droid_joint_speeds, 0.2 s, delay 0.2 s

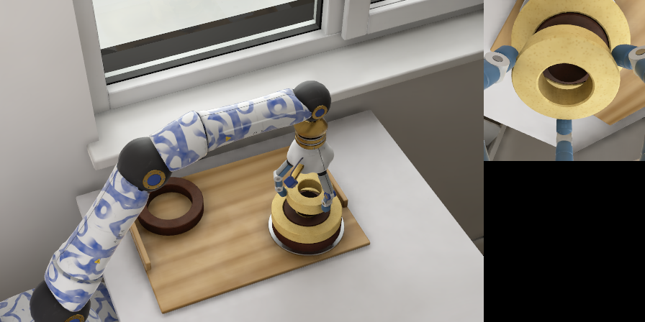R joints 0 32 -12 61 6 85 -98, 603 -65 135, 6 -1 -100, 5 100 0, 93, tips 0 -54 147, 48 27 147, -47 27 147. Torso joints 434. Base. Camera -134 -906 1379, 39 57 -72, 82 -57 -1

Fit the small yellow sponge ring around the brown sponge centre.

[-0.02, -0.03, 0.01, 0.15, -0.01, -0.12, 0.01, 0.45, 0.000, -0.005, 0.001, 0.007, 0.001, 0.000, -0.007, -0.004, 0.001, 0.000, 0.000, 0.000, 0.00]
